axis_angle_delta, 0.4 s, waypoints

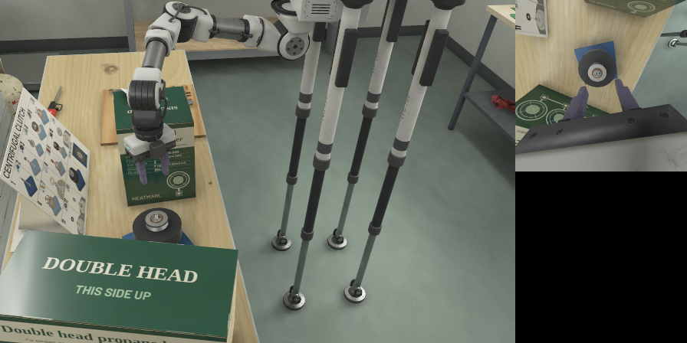R 647 449 253, -2 2 -100, -85 -53 1, 50. Base. Camera 556 1378 1035, -14 -76 -64, -99 13 6

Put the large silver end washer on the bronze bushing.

position: -0.6 -8.3 8.8; rotation: 0.34 0.68 0.65 3.5
base: 0.0 0.0 0.0
